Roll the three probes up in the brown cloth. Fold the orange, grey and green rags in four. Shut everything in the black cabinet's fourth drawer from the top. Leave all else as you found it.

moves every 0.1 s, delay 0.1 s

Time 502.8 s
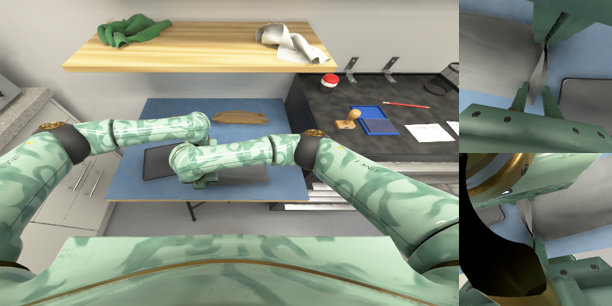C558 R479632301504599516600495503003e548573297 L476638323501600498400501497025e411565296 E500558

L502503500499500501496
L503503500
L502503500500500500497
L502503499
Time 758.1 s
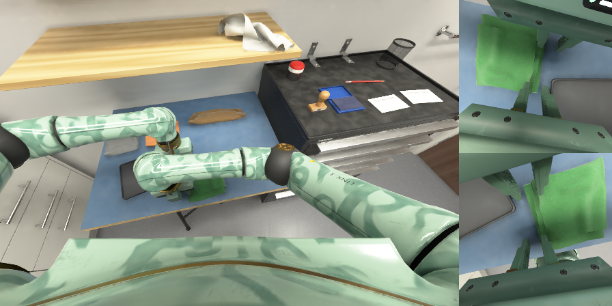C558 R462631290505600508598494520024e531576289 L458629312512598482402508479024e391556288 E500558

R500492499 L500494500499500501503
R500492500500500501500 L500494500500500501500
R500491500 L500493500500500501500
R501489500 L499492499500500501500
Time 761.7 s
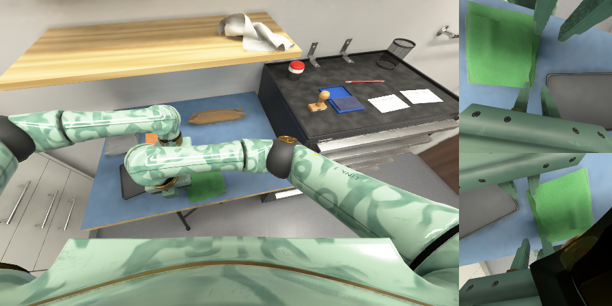C558 R461622290504600508598495520024e531572291 L455628313502598481402498480023e394554291 E500558

L500486499
L500488499499500499500
L500491499
hold
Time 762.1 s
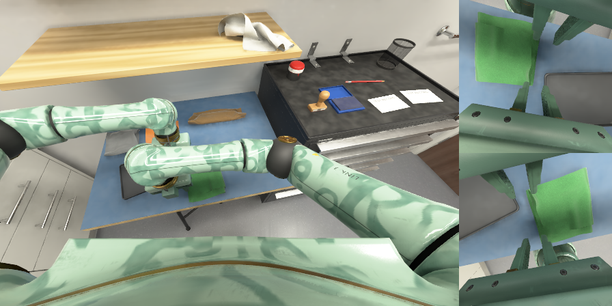C558 R461622290504600508598495520024e531572292 L455623313504598480402499480026e392551291 E500558

L500498500
hold
hold
R508497501500496500503 L499497498500496500500
R517495503500492500505 L498494497501492499500
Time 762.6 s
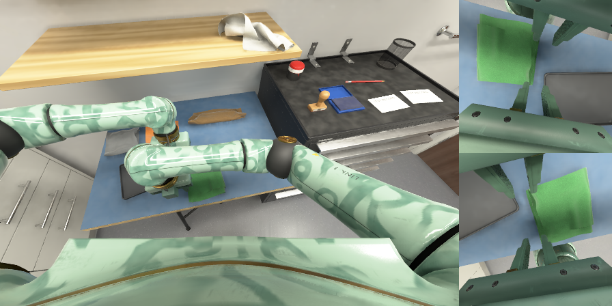C558 R461622290504600508598495520024e531572291 L455623313504598480402499480026e392551291 E500558

R526492505500488500500 L496491497501488499500
R532490507500486499500e532500511 L495489496501485500503
R535490508500484499500 L494488496501484500500
R536491508500483499503 L495489496502483499500
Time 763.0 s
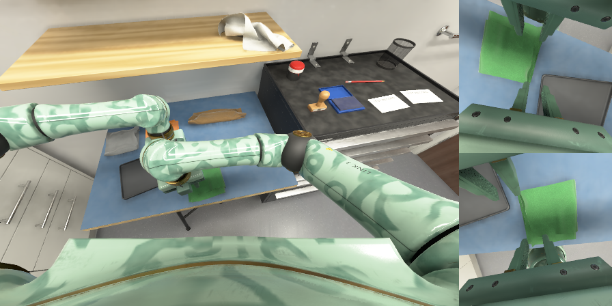C558 R471619292502600509593495536029e541572296 L454619312507598482407500464028e388549288 E500558

R534491507500483499500 L495490496502483499500
R532492507500483499500 L495490496501484499500
R531493506500483499500e531501501 L495491497501484500500
R531494506500483498505e530502499 L495491498501483500503
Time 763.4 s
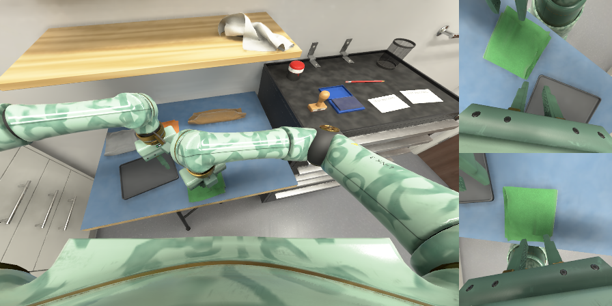C558 R486615295500600509582494558032e556571299 L451615310513598487418503442029e383546283 E500558

R530495507501484497500 L496492498501484500500
R528496507502484497500 L496492499501484501500
R527496508503484497500 L495493499502484502500
R527496508503483497505 L495493499502484502503
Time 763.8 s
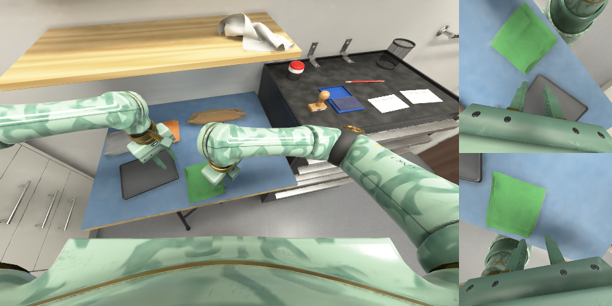C558 R498613298500599511565491575037e569571298 L449611310515599492435504424032e380543280 E500558

R526496508503484497500e523502494 L496493498501485502500
R525497508503484497500e522503493 L496494499501485502500
R524497508503484496500e521502493 L496494499502485502500e497492497
R523497509503484496504 L496494499502485502503
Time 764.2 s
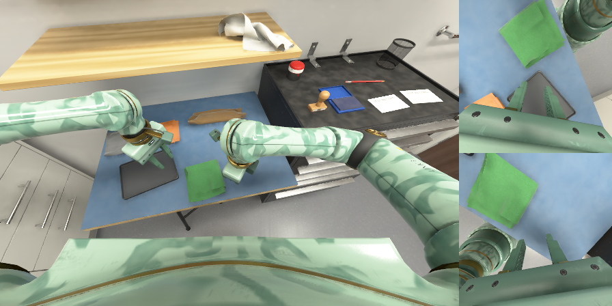C558 R509612302501599516544486588042e579572296 L447609309513599498454504411035e377541278 E500558

R522497509503484497500 L496494499501484501500
R521498509503484497503 L496495499501484501500
R520498509503484497500 L497496500501485502500
R519498508503484497500 L497496500502485502500
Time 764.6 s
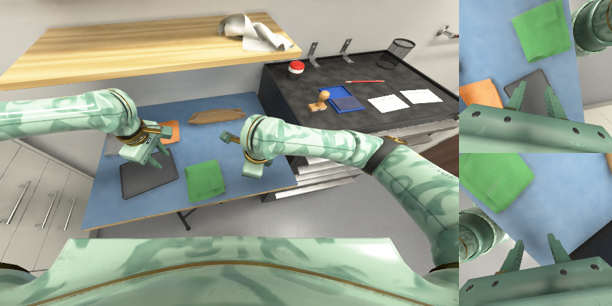C558 R519611306501598520521480596049e588573292 L446606309511599503475506403038e376539276 E500558

R515499507503487498500 L498497500502487502500
R510500505502491498500 L498498499501491501503
R505500503501495499500e503504495
Re500503497 L500499500500499500500
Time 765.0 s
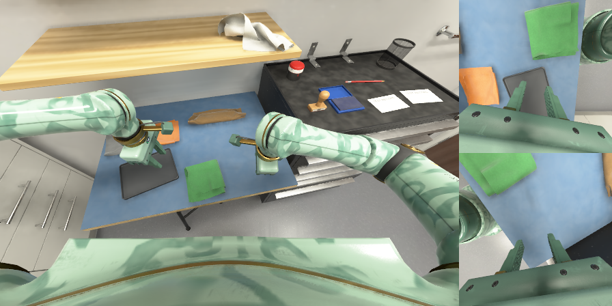C558 R525610309500597524502476597049e594574288 L445605309508599507494507400039e376538276 E500558

hold
hold
hold
hold
B498498501
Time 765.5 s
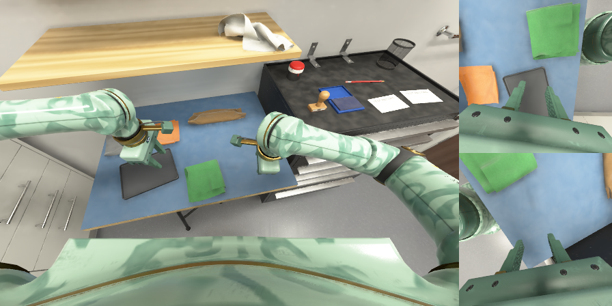C558 R526610309500597524500476597049e595575287 L445605309508599507495507400041e376538276 E500558

B494493503
B487486505
B480479508
B474473511
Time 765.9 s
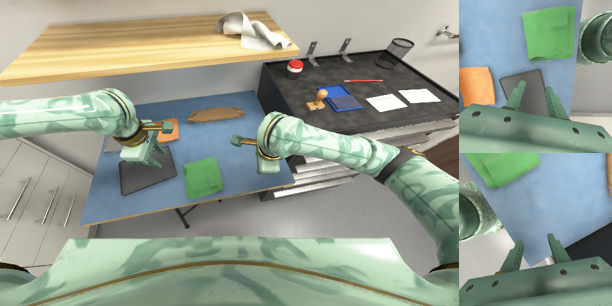C558 R526610309500597524500476597049e594575287 L445605309508599507495507400041e375538277 E500558

B470468513
B467465514
B466464515
B465463515
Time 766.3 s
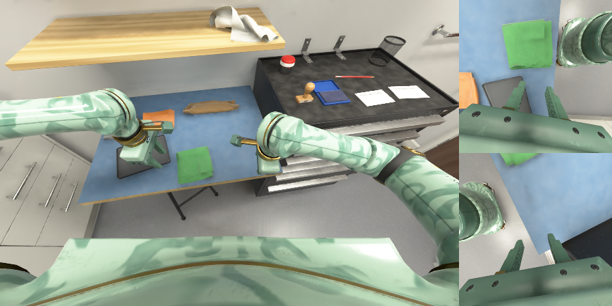C558 R526610309500597524500476597049e593575288 L445605309508599507495507400041e374538279 E500558

B466464514
B470468512
B474473511
B480479508
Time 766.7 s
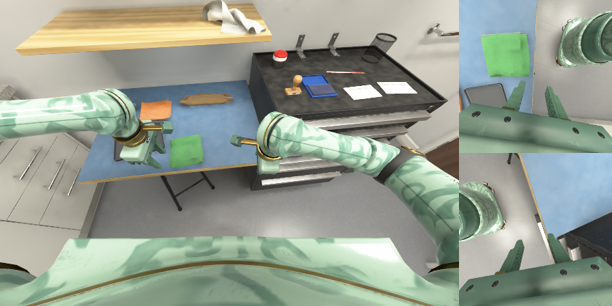C558 R525610309500597524500476597049e593575288 L445605310508599507495508400041e374538278 E500558

B487486506
L499500500 B494493503
B498495501
B499491501
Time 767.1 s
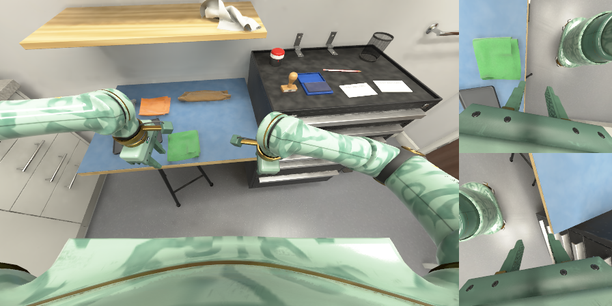C558 R526610309500597524500476597049e594575287 L445605309508599507495508400041e376538276 E500558

B499483502
R503499499500500500500 B498475504
B497468505
B497462506
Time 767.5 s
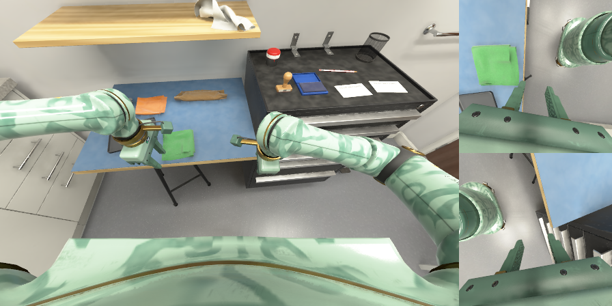C558 R526610309500597524500476597049e593575287 L445605309508599507495507400041e374538276 E500558

R500500499 B497456507
B496451508
B495446508
B495443509
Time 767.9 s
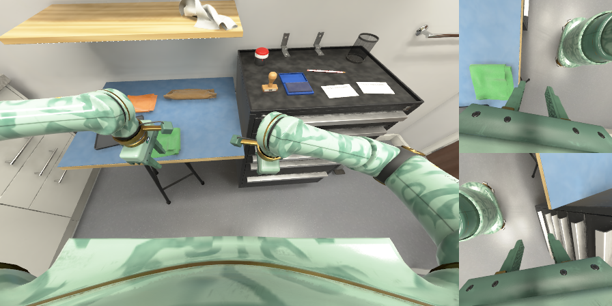C558 R526610309500597524500476597049e592575287 L445605309508599507495507400041e373538277 E500558

B495441509
B495441509
B495440509
B496441509
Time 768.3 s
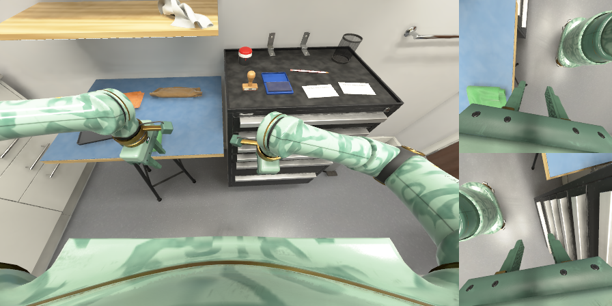C558 R526610309500597524500476597049e592575287 L445605309508599507495507400041e373538277 E500558

B496443509
B495445509
B496450508
B496455507
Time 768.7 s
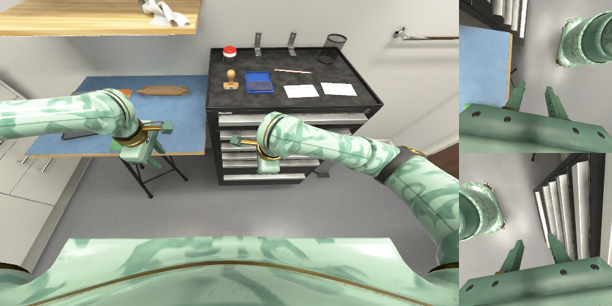C558 R526610309500597524500476597049e592575287 L445605309508599507495507400041e373538277 E500558

B497461506
B497467505
B498475504
B498482503
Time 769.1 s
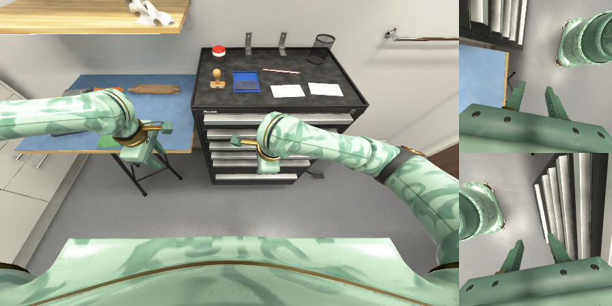C558 R526610309500597524500476597049e593575287 L444605309508599507495507400041e374538276 E500558

B499490501
hold
hold
hold
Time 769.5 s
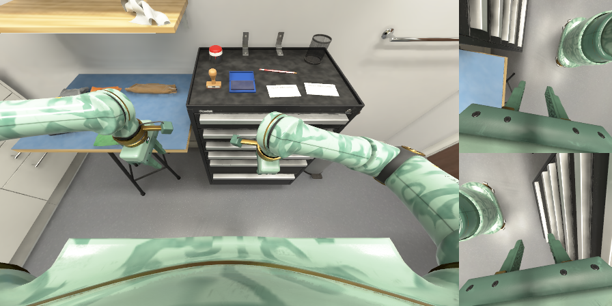C558 R526610309500597524500476597049e595575287 L445605309508599507495507400041e376538276 E500558

hold
hold
R500501500e501498502 L500501500
R500506500e504492509 L500506500e499510500
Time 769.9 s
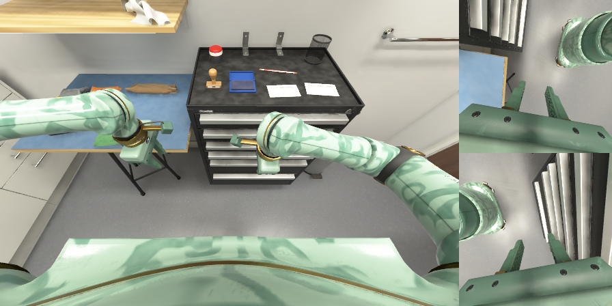C558 R526610309500597524500476597049e595575287 L445605309508599507495507400041e376538276 E500558

R500514500e506492514 L500514500e499520501
R501521500e506497516 L500521500e498527502
R501525500499500500500e504504515 L500526500499500500500e498531503
R500527500e503508513 L500528500e498532503
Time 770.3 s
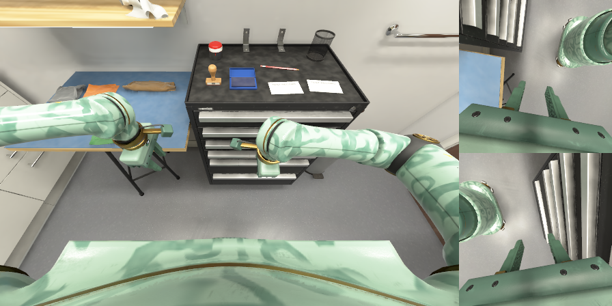C558 R526611307500597524500476597049e597567289 L445606307508599507495507400041e375539274 E500558

R500525499e502510512 L500525500e498529503
R500520499e501511511 L500520499e498526503
R500520499e501512511 L500520499e498525503
R500520500e500511511 L500520500e498524503
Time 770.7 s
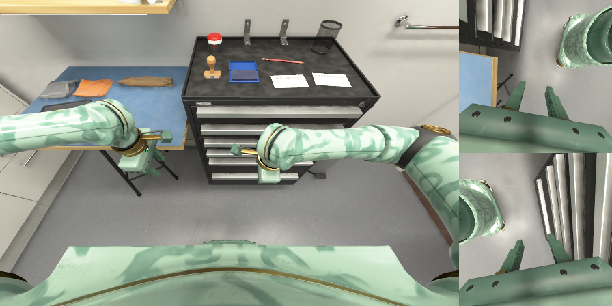C558 R526612303500597523500477597049e597562291 L445607303508600506495506400041e375542272 E500558

R500519500e500511511 L500519500e498524503
R501518500e500511511 L500518499e498523503
R501519499e499511512 L500519499e498524503
R500519500e499509513 L500519500e498525503
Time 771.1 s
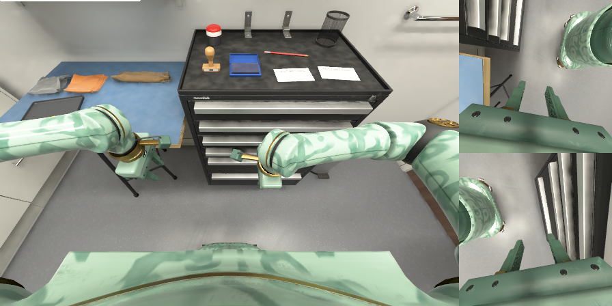C558 R526612299500597523500477597049e597558291 L444607299508600506495506400041e374544269 E500558

R500517500e497506514 L500517500e498524503
R500512499e497502516 L500513499501500500500e497521504
R500505499e497495513 Le498513502
R500500500501500500500e498493506
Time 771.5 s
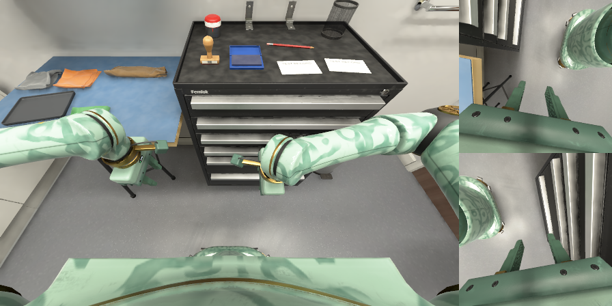C558 R526610294500597523500477597049e597552293 L444605295508599507494507400041e373545266 E500558

hold
hold
hold
R502506503503500500500
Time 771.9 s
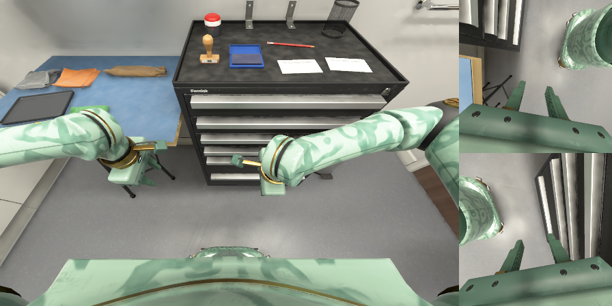C558 R526609294500597524500476597049e596550294 L444604295508599507494508400041e373546266 E500558

R505512506507500500503
R508518510511500500500
R510521514515499500500
R511523515516499500500
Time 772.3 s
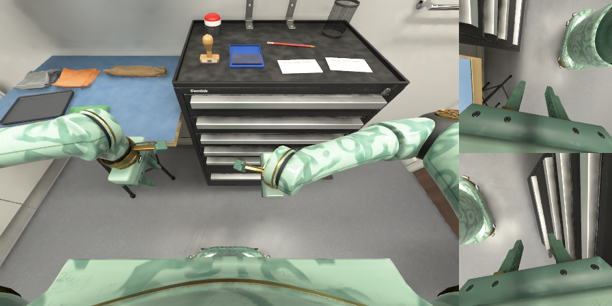C558 R528615298500593536500464593052e598554292 L444605295508599507494507400041e373546266 E500558

R510523515516500500500
R510522515517500501500
R511521515517500501503
R511520515517500500500
